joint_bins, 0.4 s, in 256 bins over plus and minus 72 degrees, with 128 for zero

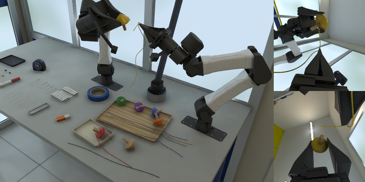R joints 33 -4 105 -60 38 48, 294 34 478, -8 88 47, -99 -14 9, 46. L joints 55 -44 146 -49 71 -86, 216 56 451, 17 -80 57, -28 52 81, 0. Camera 933 603 750, -66 -52 -54, -63 78 2

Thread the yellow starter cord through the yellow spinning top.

122 123 130 139 129 150 141 166 143 110 137 187 120 0
